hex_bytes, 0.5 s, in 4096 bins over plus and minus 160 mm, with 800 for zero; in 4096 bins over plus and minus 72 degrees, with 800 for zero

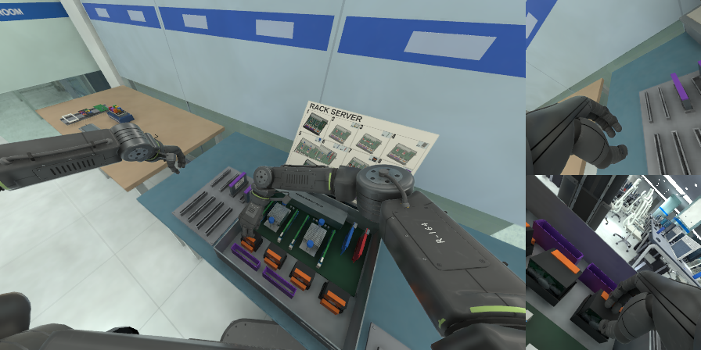R -31 566 281, 0 100 -1, -58 -1 -82, 16, tips 13 24 104, 20 53 104, 5 53 104, -8 34 55, -18 33 50. L -289 418 437, 0 100 0, -8 0 -100, 18, tips 13 -24 104, 20 -54 105, 6 -55 105, -8 -34 56, -18 -33 50. Base. Camera 635, 0 72 69, 100 0 0

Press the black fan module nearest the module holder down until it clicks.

9166AA4FD7FF7FD95FC178008008008097EE8048007FA80080080080080080080080B8728D57F9803A1BAF57FF83A8008007D77F68007CC800800800800800800800800800800
